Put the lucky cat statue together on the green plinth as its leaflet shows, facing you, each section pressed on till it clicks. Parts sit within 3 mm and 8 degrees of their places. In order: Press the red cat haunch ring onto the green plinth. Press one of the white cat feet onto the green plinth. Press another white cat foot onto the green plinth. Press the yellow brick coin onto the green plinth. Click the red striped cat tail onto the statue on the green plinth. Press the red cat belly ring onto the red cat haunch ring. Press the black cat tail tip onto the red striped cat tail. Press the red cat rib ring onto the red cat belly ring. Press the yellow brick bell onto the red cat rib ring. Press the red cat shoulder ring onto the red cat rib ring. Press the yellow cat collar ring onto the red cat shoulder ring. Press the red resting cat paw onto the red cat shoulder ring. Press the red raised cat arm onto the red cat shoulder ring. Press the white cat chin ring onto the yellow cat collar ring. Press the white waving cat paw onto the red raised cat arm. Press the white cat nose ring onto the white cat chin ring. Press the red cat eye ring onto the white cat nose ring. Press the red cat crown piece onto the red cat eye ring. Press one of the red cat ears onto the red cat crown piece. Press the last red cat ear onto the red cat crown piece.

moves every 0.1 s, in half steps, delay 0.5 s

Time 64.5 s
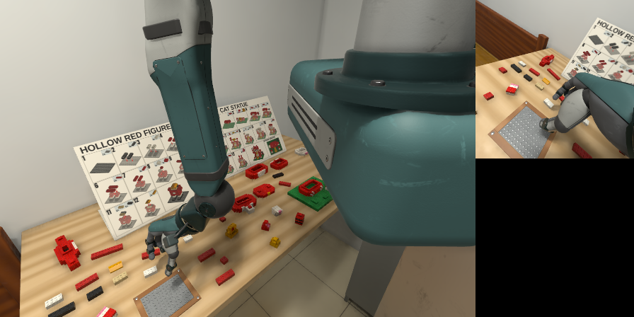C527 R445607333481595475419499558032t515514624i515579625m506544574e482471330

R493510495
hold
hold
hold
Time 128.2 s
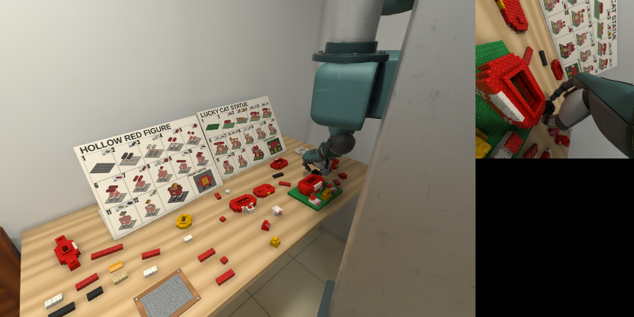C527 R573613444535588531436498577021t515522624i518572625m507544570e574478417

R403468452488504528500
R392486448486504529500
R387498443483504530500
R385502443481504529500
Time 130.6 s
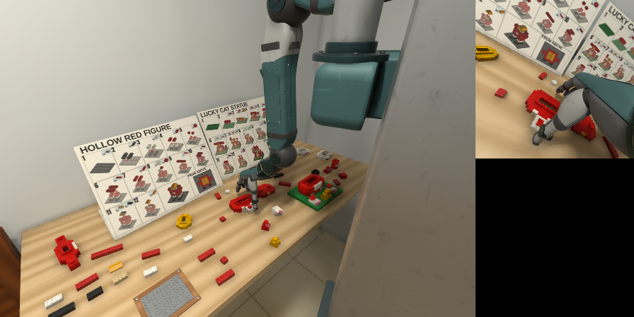C527 R502618409485598491447500585068t515490624i515603625m506543574e526479393

Rt500502499i500499499m500500501
Rt500502499i500499499
Rt500498500i500506499
Rt500500501i500503500m500500499
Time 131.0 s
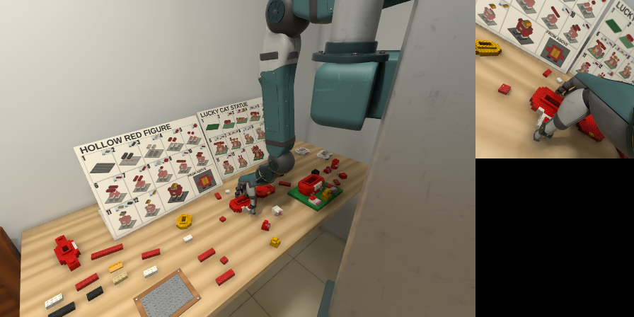C527 R501622408485598491447500585061t515495625i515599626m506543573e526483392

Rm500500497
Rt500503501i500499500
Rm500500497
Rm500500497
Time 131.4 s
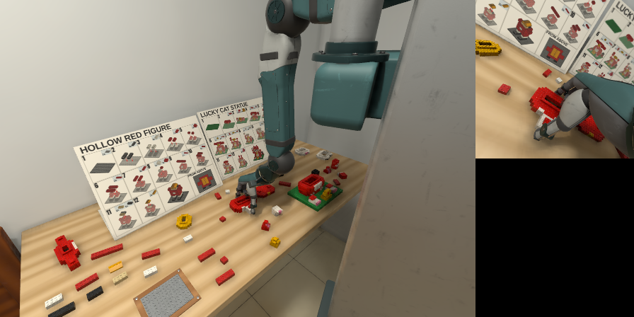C527 R501622408485598491447500585060t515495624i515595627m506543574e526483392

Rt500501500
Rm500500498
hold
Rt500499500i500501500m500500501
Rt500497499i500503499m500500504
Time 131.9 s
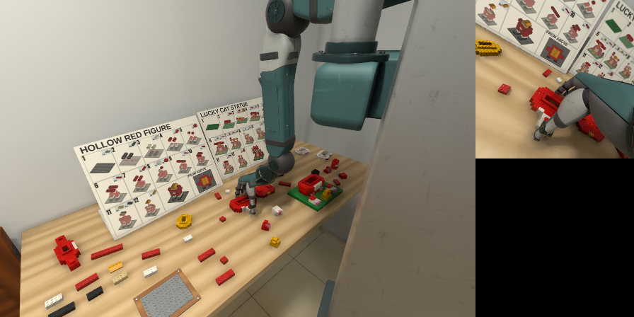C527 R501622408485598491447500585059t515496625i515597626m506543571e526483392

Rt500496499i500504499m500500506
Rt500497499
hold
hold
R500482500t500497499i500503499
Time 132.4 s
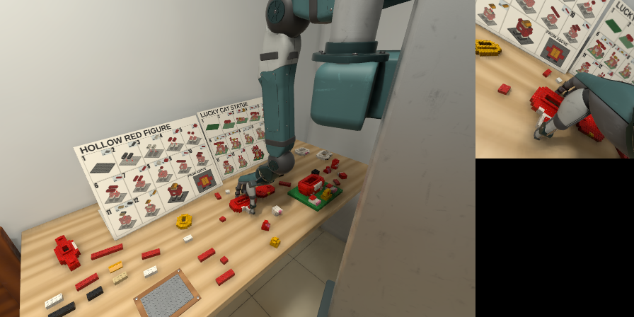C527 R501622408485598491447500585060t515496625i515597626m506543569e526483392

R503466499t500497499
R509466499500502500500
R515482500
R513492501500502500500
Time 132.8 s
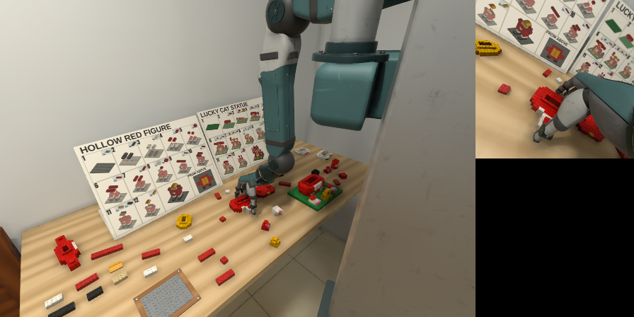C527 R501622408485598491447500585065t515493624i515601625m506543574e526483392

hold
hold
hold
hold
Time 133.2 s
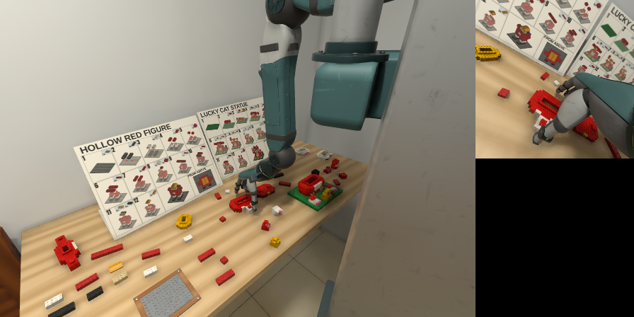C527 R502617408485598491447500585069t515490623i515604624m506543574e526477393

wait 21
R491512501500498500500
R485524500501496498500t500504501i500496501
R488528502
R496526500
R500516500500500500500
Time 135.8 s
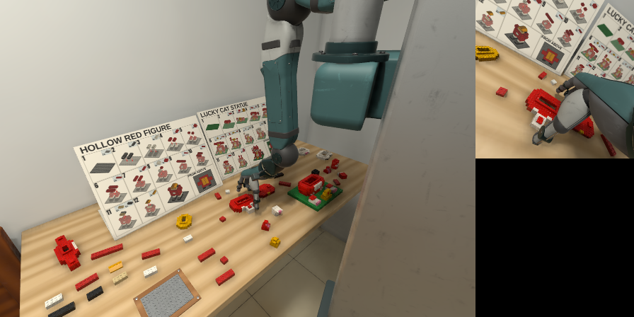C527 R504616408485598491448500585069t515490623i515604624m506543574e527477394

hold
hold
Rt500505500i500494500
hold
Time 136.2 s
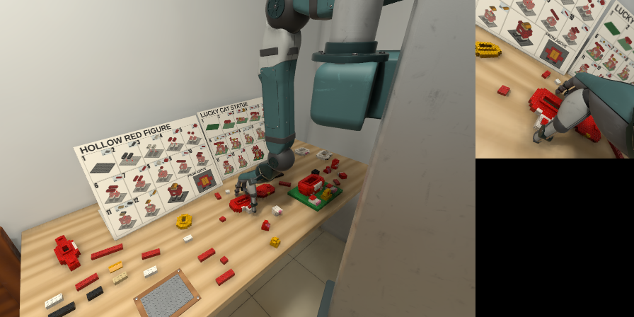C527 R501621409486599491446500584064t515493624i515600625m506543574e526482393

Rt500505500i500495500
Rt500502500
Rt500504501i500496501m500500499
Ri500495501m500500497
Rt500505501
Rm500500497
Rm500500497
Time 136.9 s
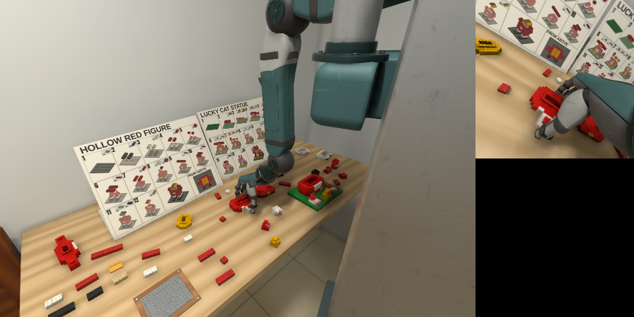C527 R501622409486599491446500584056t515498624i515595625m506544574e526483392

Ri500495500m500500497
hold
R500500500501498498500
R498500499508482491500
R497500497517464481500
R495500496522452474500
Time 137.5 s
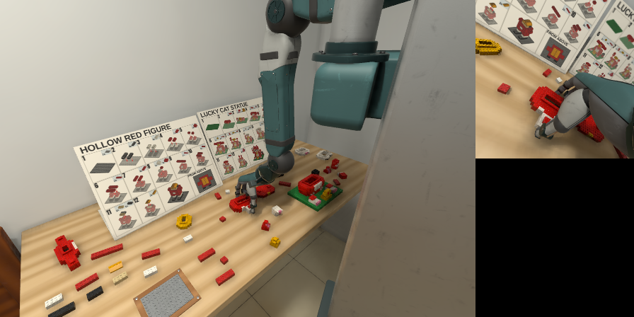C527 R501622409486599491446500584055t515499625i515594626m506544570e526482392

R494500493526448474500
R494500493529448478500
R497502492530448480500
R499502491534448482500
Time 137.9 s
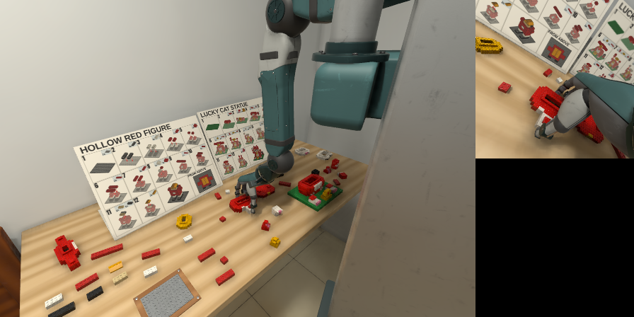C527 R501622409491599494440500580055t515499625i515594625m506544569e526482392

R499502491537450485500
R499504491535456489500
R500504494532464492500
R500502496519478495500
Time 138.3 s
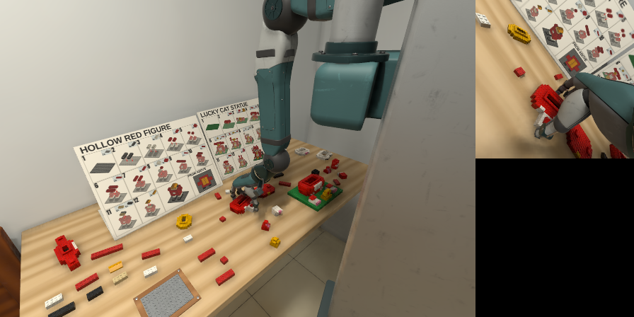C527 R501622408507599512415500553055t515499625i515594625m506544569e523482390

hold
R500500500
R502500501500500500500
hold
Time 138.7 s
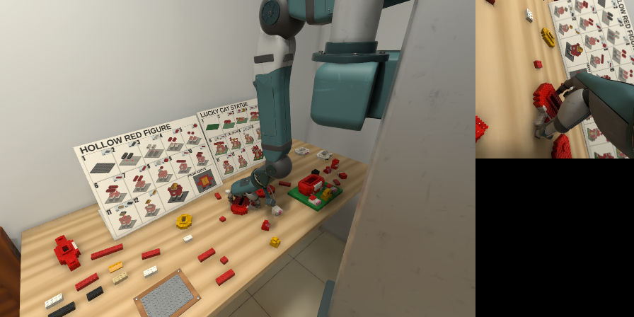C527 R501622408509592539402500522055t515499625i515594625m506544569e522485387

R500500500
R500498500t500506500i501494501
R500484500t500512500i501488501m500500499
R504466502t500518501i501481501m500501498
R517450505500504500500t500518501m500500497
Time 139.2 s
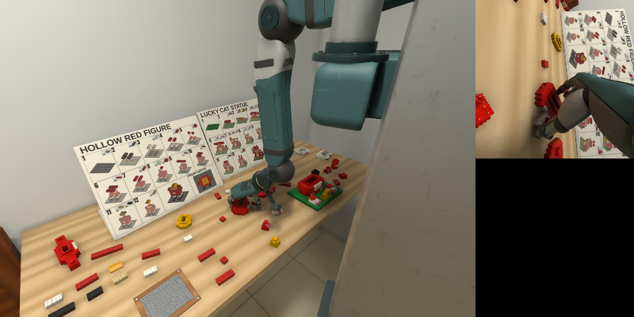C527 R501622408507589545401500515055t515499625i515594625m506544569e522486387

R539442510499510502500t500519500i500480500m500500497
R572442520497520501500m500500497
R599446529496528500500i501481500
R616454534496532500500
R623462537496536500500m500501499
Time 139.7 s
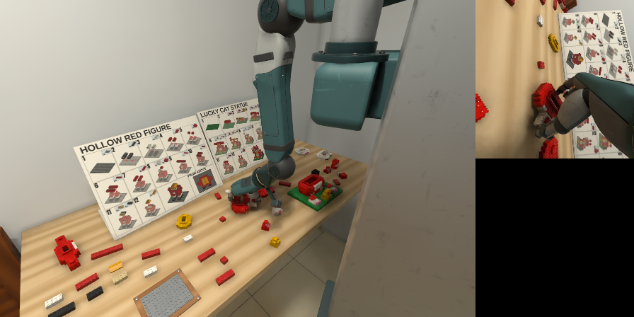C527 R502617408508589545401500516054t515499625i516593625m506544567e522480388

R628468537497540501500
R630474538497540501500
R631482538497542501500
R629490539497542501500
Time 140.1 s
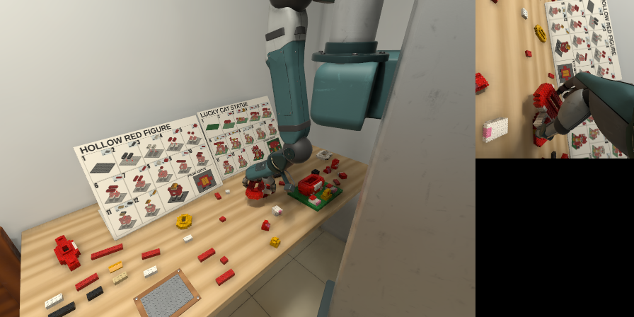C527 R520606412514590540406500533054t514499624i515592625m506544564e530469397

R616502534497538501500t502520501
R597516528497532501500
R566530519497522501500
R538538512500512500500
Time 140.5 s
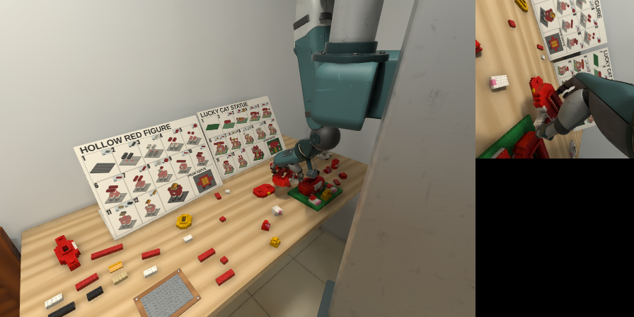C527 R545600419523592533419500558055t514499624i516592625m506545563e548465408

R518528503
hold
R502500501500500500500
hold
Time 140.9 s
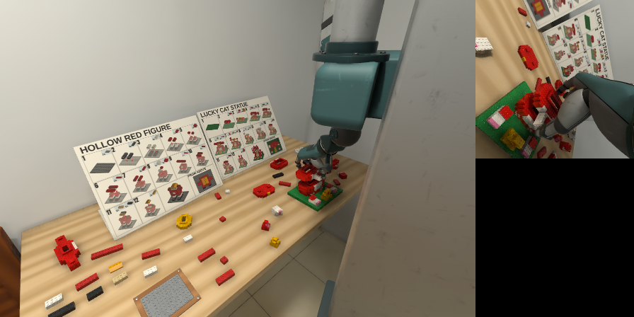C527 R564603424528593525434500575055t515499624i516592625m506545563e565467415

hold
R499504502
R499506502
R499508502497502501500
